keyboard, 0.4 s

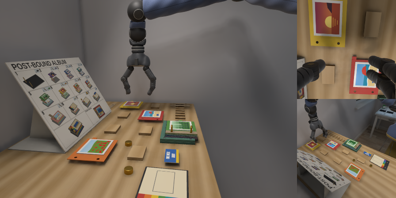R -47 188 964, 1 100 -2, 99 -1 -14, 83, tips 0 -54 176, 15 53 178, -15 52 178. Base. Camera 295, 0 23 97, 100 1 0

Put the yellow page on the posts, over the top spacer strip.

> a33 f20 w73
